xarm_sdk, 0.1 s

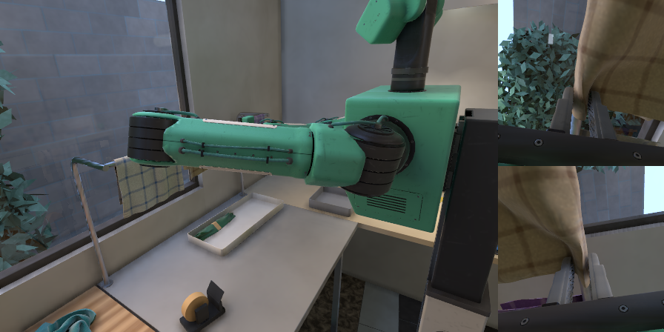R 699 -81 490, 100 1 0, 0 1 100, 18. L 697 115 490, 100 1 -2, -2 0 -100, 18. Base. Camera -40 773 730, 56 -75 -34, -81 -58 -5
right.set_servo_cartesian([699.1, -80.8, 489.9, 89.9, 0.6, 90.3])
right.set_gripper_position(139)
left.set_servo_cartesian([697.5, 115.3, 490.4, -91.3, 0.3, -89.5])
left.set_gripper_position(142)
base.move(0.0, 0.0, 0.0)

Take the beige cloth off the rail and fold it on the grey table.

right.set_servo_cartesian([695.4, -81.2, 488.6, 90.5, 0.7, 90.3])
right.set_gripper_position(119)
left.set_servo_cartesian([693.7, 114.6, 492.5, -90.9, 0.4, -89.5])
left.set_gripper_position(125)
base.move(-0.1, 0.0, 0.0)
